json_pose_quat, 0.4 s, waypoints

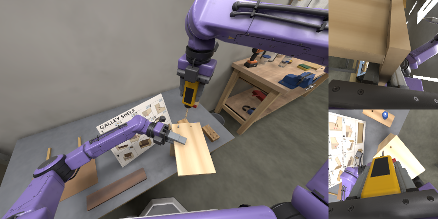R 429 -118 500, 0 -1 -100, -56 -83 1, 46. L 345 -97 316, -48 -88 0, -1 0 100, 19. Base. Camera 129 -5 761, 67 -5 -74, -8 -100 0
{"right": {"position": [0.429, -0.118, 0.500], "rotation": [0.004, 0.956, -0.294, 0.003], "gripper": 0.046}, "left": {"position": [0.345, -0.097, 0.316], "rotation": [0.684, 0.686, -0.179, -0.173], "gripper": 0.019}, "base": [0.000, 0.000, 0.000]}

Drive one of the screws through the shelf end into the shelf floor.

{"right": {"position": [0.478, -0.213, 0.494], "rotation": [0.002, 0.967, -0.257, 0.002], "gripper": 0.036}, "left": {"position": [0.346, -0.098, 0.316], "rotation": [0.684, 0.685, -0.177, -0.177], "gripper": 0.000}}
